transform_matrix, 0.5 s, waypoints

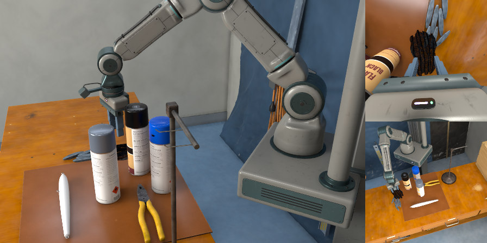R 578 210 992, 1 -3 -100, 88 -48 2, 42. Camera -126 1104 1575, 42 -79 -45, -89 -46 0
matrix: 0.481 0.877 0.009 0.578 0.876 -0.481 -0.027 0.210 -0.020 0.021 -1.000 0.992; gripper: 0.042

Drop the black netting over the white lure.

matrix: 0.548 0.836 0.003 0.559 0.836 -0.548 -0.001 0.188 0.001 0.003 -1.000 0.993
